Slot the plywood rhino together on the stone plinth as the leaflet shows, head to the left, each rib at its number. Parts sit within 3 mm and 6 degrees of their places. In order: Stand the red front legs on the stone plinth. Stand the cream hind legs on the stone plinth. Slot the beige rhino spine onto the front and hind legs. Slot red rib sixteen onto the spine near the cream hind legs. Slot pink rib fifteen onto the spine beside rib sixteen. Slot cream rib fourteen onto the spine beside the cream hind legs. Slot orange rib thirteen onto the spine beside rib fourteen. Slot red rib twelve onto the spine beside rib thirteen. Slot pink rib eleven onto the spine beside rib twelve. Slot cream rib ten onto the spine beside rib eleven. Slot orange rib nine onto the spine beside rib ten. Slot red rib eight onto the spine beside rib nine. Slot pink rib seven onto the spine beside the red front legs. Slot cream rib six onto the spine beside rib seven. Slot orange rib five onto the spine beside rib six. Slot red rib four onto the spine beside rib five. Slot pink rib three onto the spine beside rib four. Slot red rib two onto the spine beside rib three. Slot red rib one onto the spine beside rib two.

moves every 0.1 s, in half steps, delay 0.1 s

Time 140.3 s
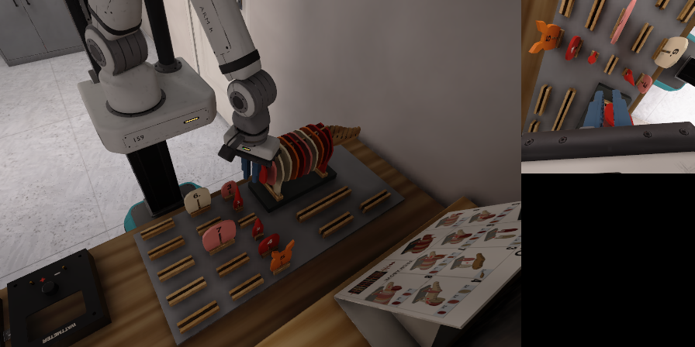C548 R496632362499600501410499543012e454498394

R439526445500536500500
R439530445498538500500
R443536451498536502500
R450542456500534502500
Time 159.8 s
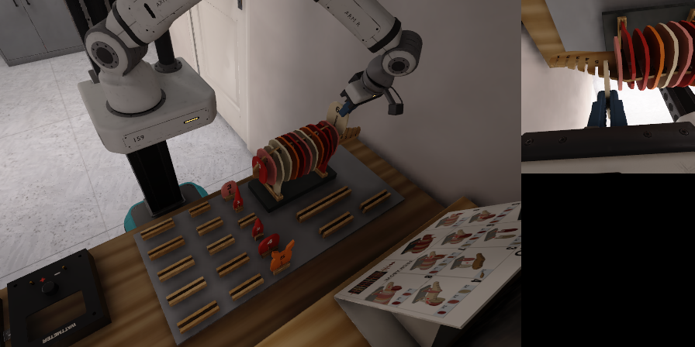C548 R560623415476590536415499447005e493526411

R500538500
R498536500
R498534500
R500534500
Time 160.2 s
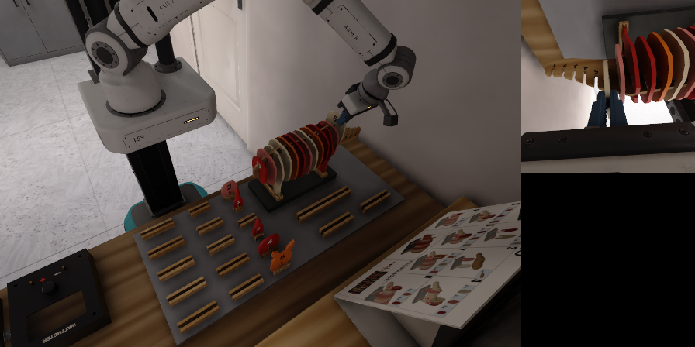C548 R560631415476590536415499447005e496529410

R500534500
R500530500
R500522500
R500512500
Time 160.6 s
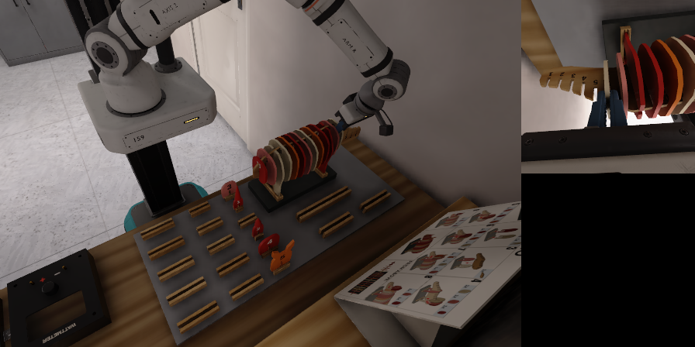C548 R560638415476590536415499447005e498533410

R500504500
hold
hold
R500500500500500500510
R500500500500500500507
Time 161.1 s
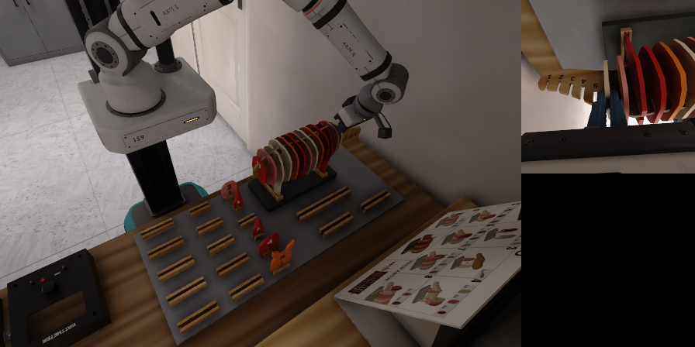C548 R560639415476590536415499447005e498534410

hold
hold
R500496500
R501488496
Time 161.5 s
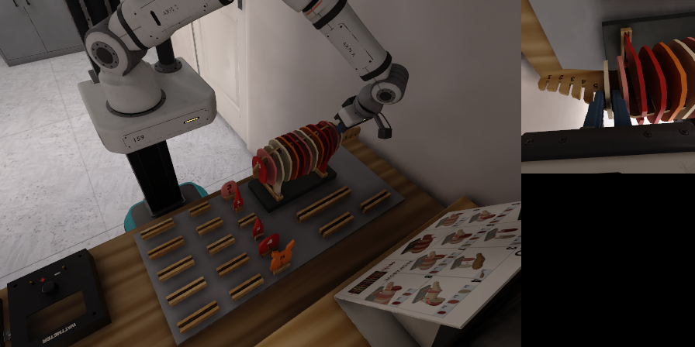C548 R560640415476590536415499447012e498534409

R505472491
R508454487
R504442483498504500500
R495438478498516500500
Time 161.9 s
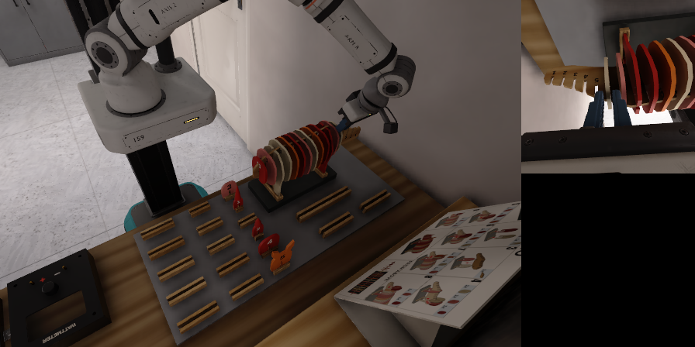C548 R561634414476590536415499447012e497532409

R482446466496526501500
R471466449494532501500
R466484440494534503500
R464494436494536503500
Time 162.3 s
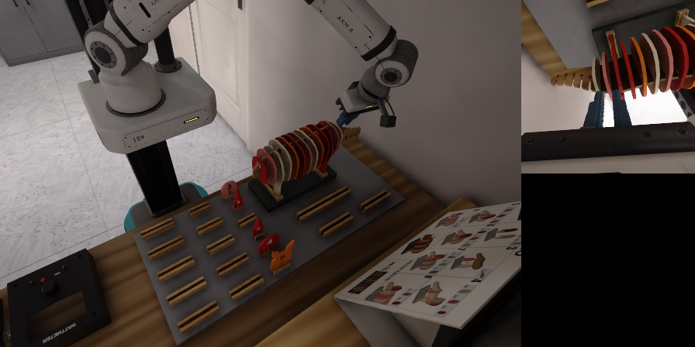C548 R557623405483592537407497465012e491523406

R464498436492536501500
R464500436492536501500
R464502436492536503500
R463506434494536503500
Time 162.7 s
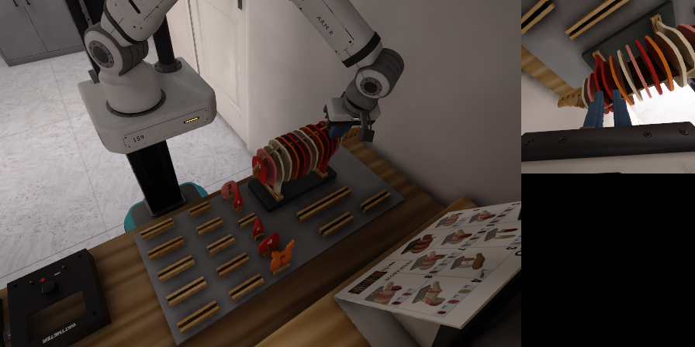C548 R549623391492593536401494491012e483517400

R462506436494534501500
R462506436492534501500
R464508436492536501500
R463510434492536503500
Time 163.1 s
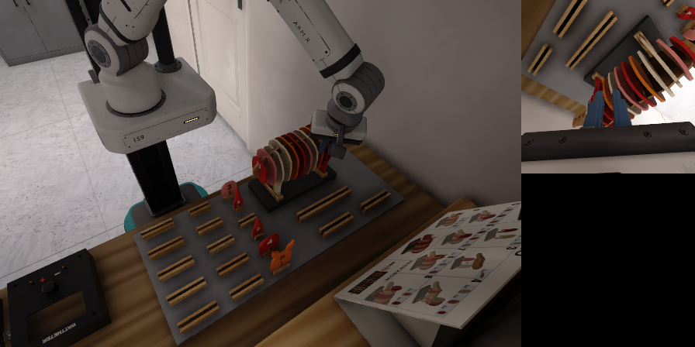C548 R542624379498594533401494514012e477513394

R461510434494536503500
R462510436494534501500
R462510436492534501500
R462512436492536503500
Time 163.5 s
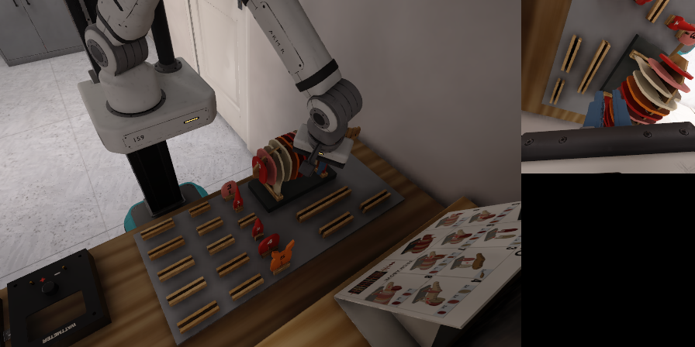C548 R534626365505596528408494540012e471511389

R463514434492536503500
R463514434492536501500
R462516436492534501500
R462516436494534501500
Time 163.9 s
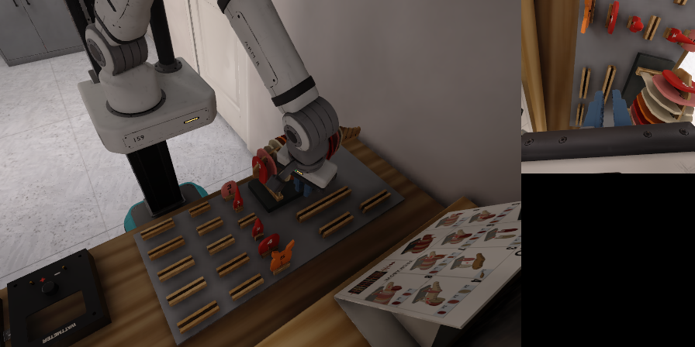C548 R525630350511597520424496565012e466511383

R462520436494536503500
R464524436492536503500
R462532436494528501500
R457544433496514501500
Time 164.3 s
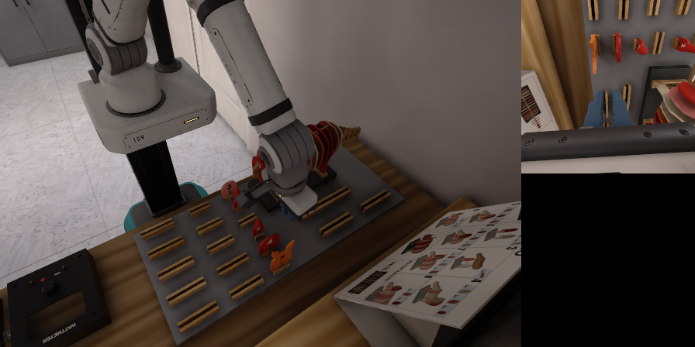C548 R518634336514598512443498582012e463512377

R462560440498504500500
R477574463
R492574485
R498564498
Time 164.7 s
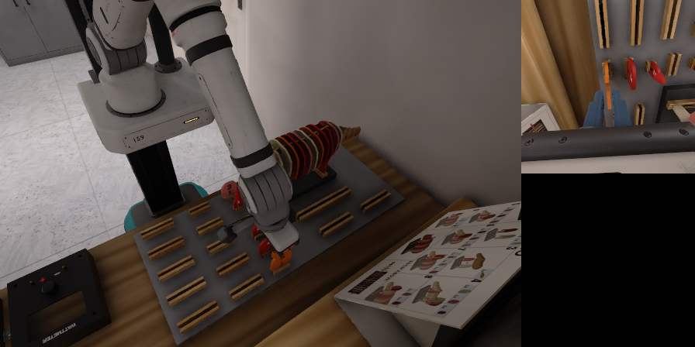C548 R511648326514598511446498584012e462519368

R500548500
R502530502
R502516502
hold
